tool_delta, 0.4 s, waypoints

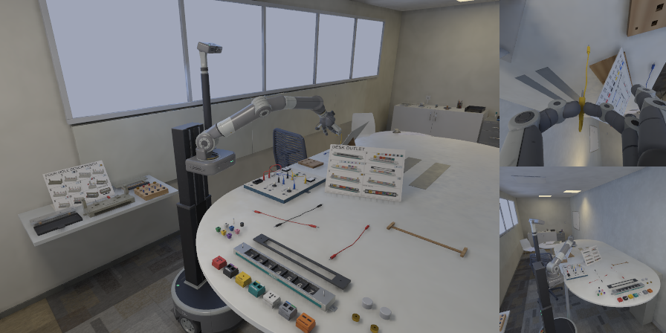R 580 514 2001, 60 77 21, -33 0 94, 4, tips 0 -16 159, 30 94 177, 0 11 161, -30 94 176. Base. Camera 798, -1 35 94, 100 2 0

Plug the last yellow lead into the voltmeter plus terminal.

R534479512507503508496t500507496i500500500m500487492r500500500 B500500500
